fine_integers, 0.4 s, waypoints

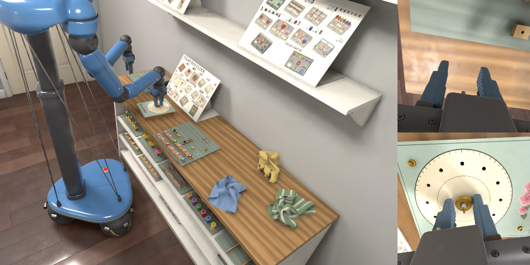R 463 79 851, 0 0 -100, -95 -30 0, 29. L 337 473 904, 6 4 -100, 25 -97 -3, 44. Base. Camera 117 -1449 1862, 31 73 -61, 94 -32 10
46342,7897,85133,25319,-18570,77,2891,33660,47252,90415,-30790,-3956,-1003,4439,0,0,0

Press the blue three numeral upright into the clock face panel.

46454,4663,88489,25884,-17830,93,3191,33646,47239,90412,-30790,-3956,-1005,4438,23,-9,-1
